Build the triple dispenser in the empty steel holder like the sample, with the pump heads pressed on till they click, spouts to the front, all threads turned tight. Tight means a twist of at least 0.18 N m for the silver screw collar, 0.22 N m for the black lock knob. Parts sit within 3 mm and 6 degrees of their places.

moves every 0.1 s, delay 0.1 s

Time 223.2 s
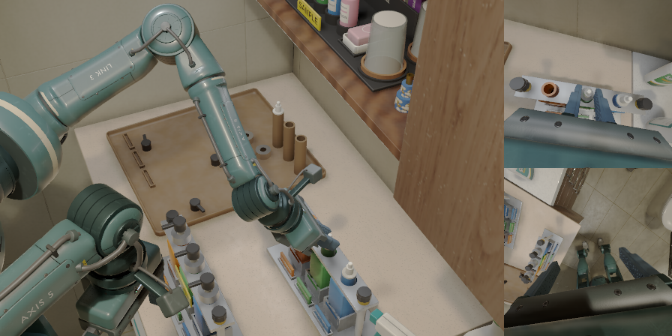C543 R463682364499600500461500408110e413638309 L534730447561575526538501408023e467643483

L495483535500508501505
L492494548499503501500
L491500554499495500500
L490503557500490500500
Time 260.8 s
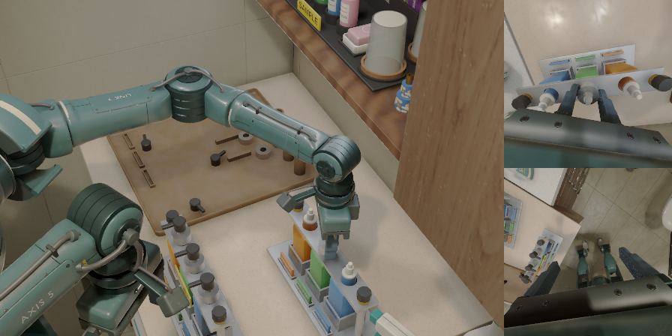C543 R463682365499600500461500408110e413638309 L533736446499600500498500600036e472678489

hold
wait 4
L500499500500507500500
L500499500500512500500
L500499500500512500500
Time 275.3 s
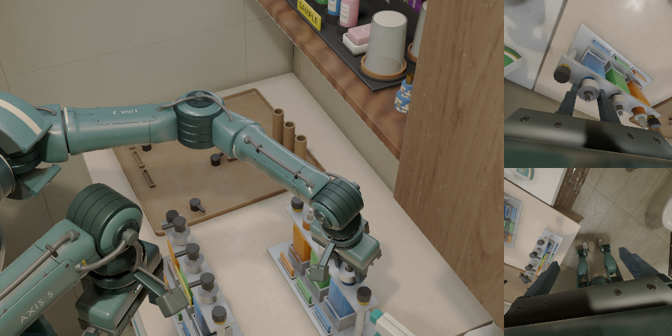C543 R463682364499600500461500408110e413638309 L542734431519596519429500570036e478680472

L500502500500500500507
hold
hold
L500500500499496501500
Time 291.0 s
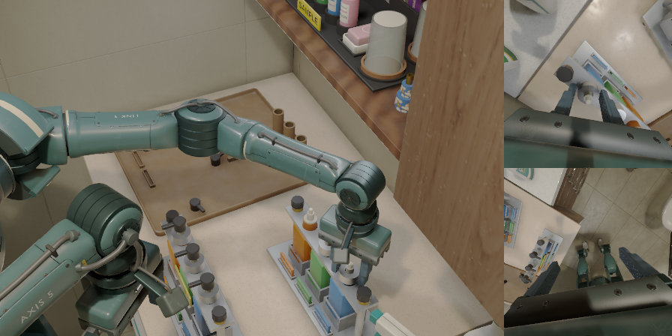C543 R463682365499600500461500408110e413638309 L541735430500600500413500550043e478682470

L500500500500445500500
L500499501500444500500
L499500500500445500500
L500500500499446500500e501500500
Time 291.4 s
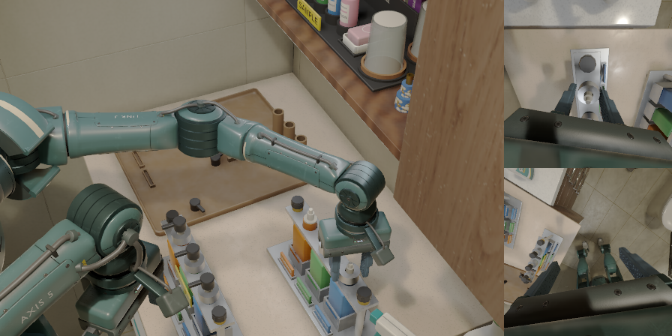C543 R463682365499600500461500408110e413638309 L541735430500600500401500483043e478683470

L500501500500445500500
L500500500500445500500
L499500499500446500500
L500500500499445500500e501500500
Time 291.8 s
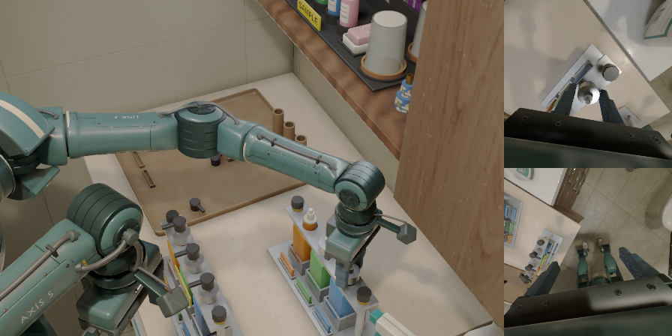C543 R463682365499600500461500408110e413638309 L541735430500600500450500413043e478683470

L500500500499445500500
L500500501500445500500
L500500500500445500500
L500500500500448500500e500500500
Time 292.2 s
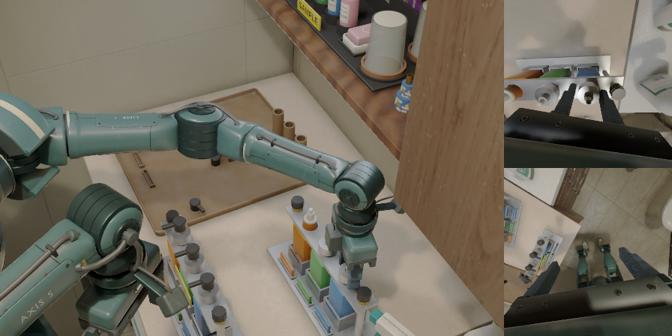C543 R463682365499600500461500408110e413638309 L541735430500600500526500404043e478684470

L500500500500461500500
L500500500500475500500
L500500500500488500500
L500500500500496500500
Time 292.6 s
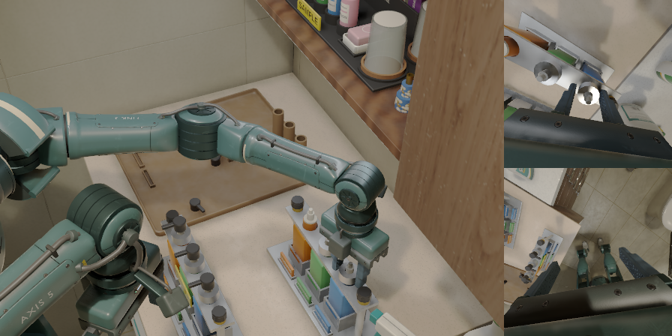C543 R463682365499600500461500408110e413638309 L541735430500600500569500428043e478684470

hold
L500500500500500500485
hold
hold
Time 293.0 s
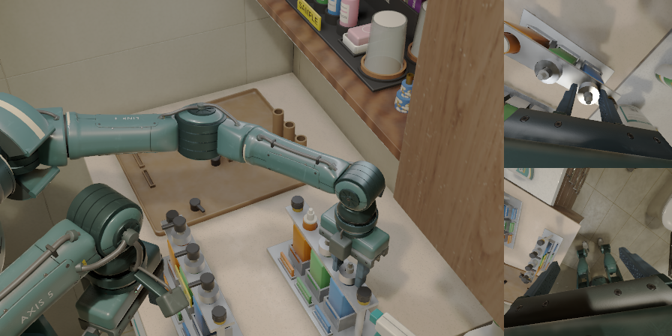C543 R463682365499600500461500408110e413638309 L541735430500600500570500429036e478684470

hold
L500500500500503500500
L500500500500516500491
L500500500500531500500
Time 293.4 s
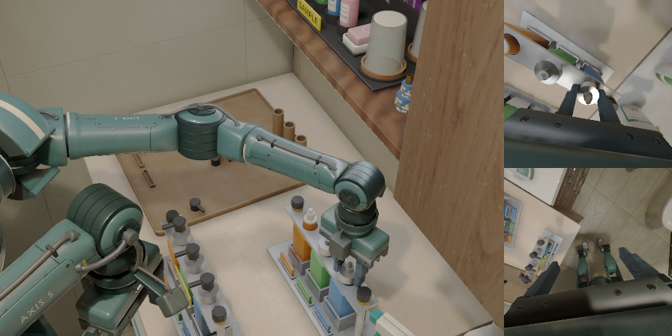C543 R463682365499600500461500408110e413638309 L541735430500600500568500426035e478684470

L500500500500544500500
L500500500500552500500
L500500500500555500500e500497501
L500500500500556500500
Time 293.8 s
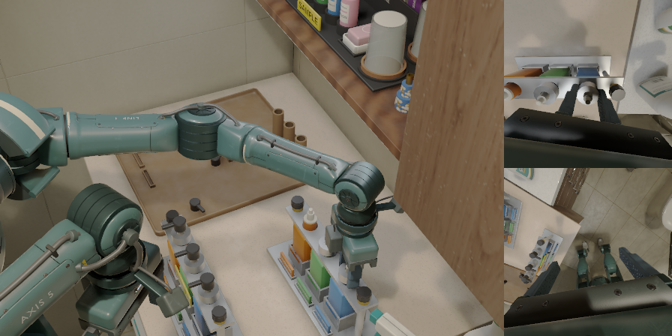C543 R463682365499600500461500408110e413638309 L541735430500600500510500400035e478684470

L500500500500556500500
L500500500500557500500
L500500501500556500500e502495500
L500500501500557500500
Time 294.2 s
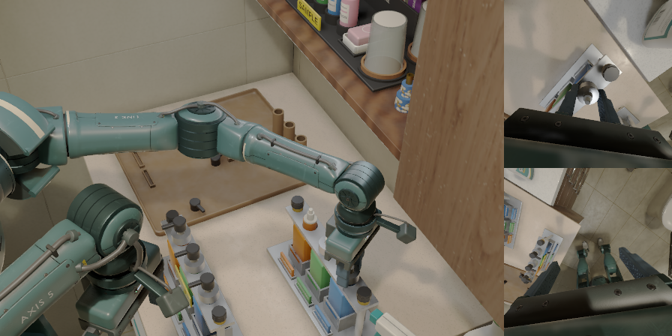C543 R463682365499600500461500408110e413638309 L541735430500600499435500424035e478684470

L500500501501556500500
L500500500501556500500
L500500501501556500500
L500500501500556500500
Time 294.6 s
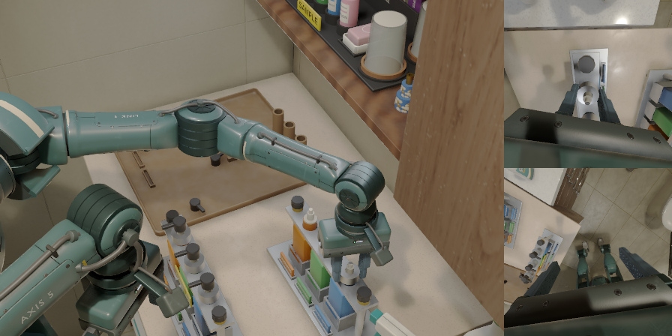C543 R463682364499600500461500408110e413638309 L541736430500600499400500494035e478683470

L500500501500557500500
L500499501501557500500e500496500
L500499500501556500500
L501499500500556500500
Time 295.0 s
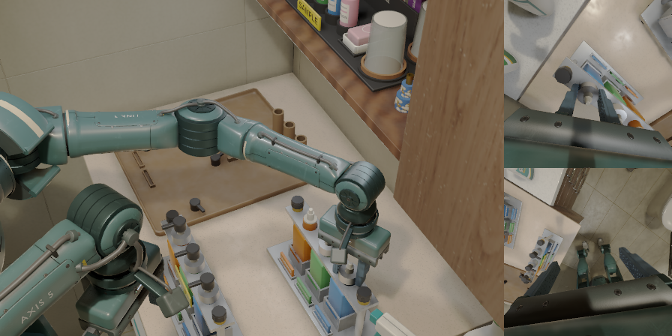C543 R463682364499600500461500408110e413638309 L541736430499600500427500568035e478682470

L500499500500557500500
L500499500500554499500
L500499500500541499500
L500499500500526500500
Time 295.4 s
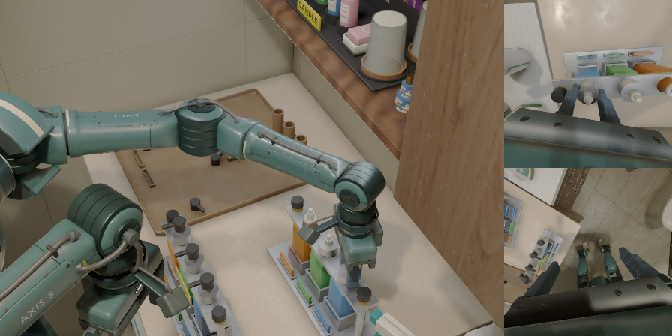C543 R463682364499600500461500408110e413638309 L541736430500600500493500600035e478682470

L500499500500515500500e500497500
hold
hold
hold
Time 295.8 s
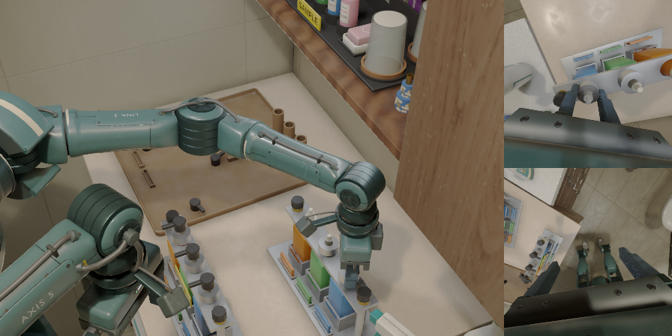C543 R463682364499600500461500408110e413638309 L541736430500600500508500600035e478681470

L499500501500503500510
L499500501500503500508
hold
hold
L499493500
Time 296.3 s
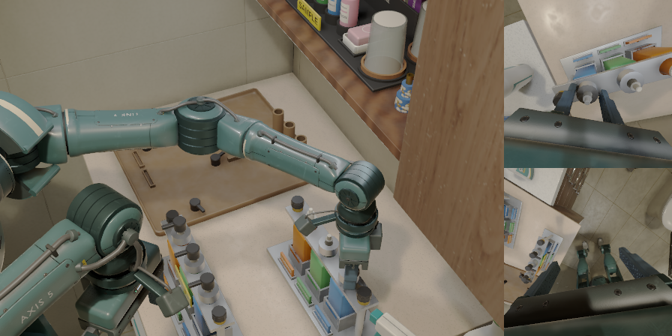C543 R463682365499600500461500408110e413638309 L541736430500600500510500600043e478681470

L498480502500499500500
L491470510500493499500
L480468523500484498500
L473473535500475497507e483491551
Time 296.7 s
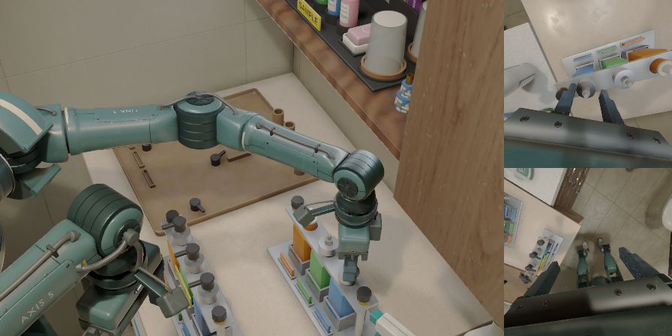C543 R463682364499600500461500408110e413638309 L540729432500600500507500600043e477679474

L471481543500470497500e478492553
L472489548501468498500
L474497551501466499500
L479503552501465499500
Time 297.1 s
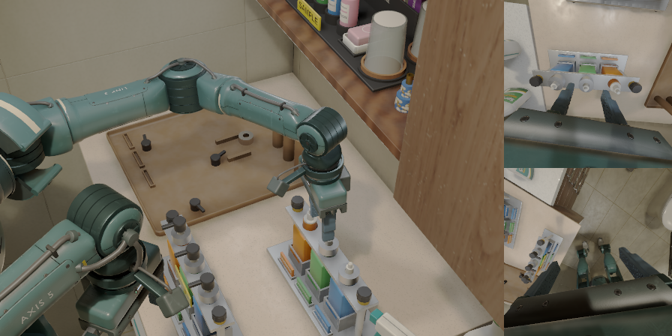C543 R463682365499600500461500408110e413638309 L528720448505600502468500595050e469676495

L481508554500465499500
L482510555500465500500
L483510555501465500500
L483510555501465500500
